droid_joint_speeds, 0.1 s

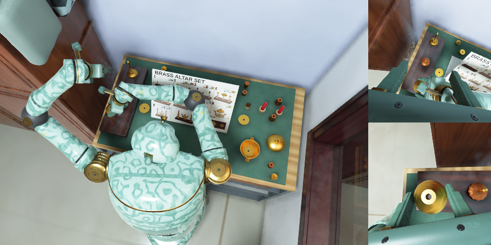R joints 113 -14 -78 80 -111 82 -20, 425 254 225, -2 53 -85, 100 2 -1, 57. L joints 152 49 -76 102 -133 144 0, 482 254 479, 53 0 -85, 0 -100 0, 75. Torso joints 164. Base. Camera -85 -140 1444, 35 3 -94, 4 -100 -2

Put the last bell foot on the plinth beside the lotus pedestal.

[-0.04, -0.19, -0.06, -0.12, -0.06, -0.08, 0.10, 0.58, 0.00, -0.01, 0.00, 0.00, 0.00, 0.00, 0.00, 0.32, 0.000, 0.000, 0.000, 0.00]
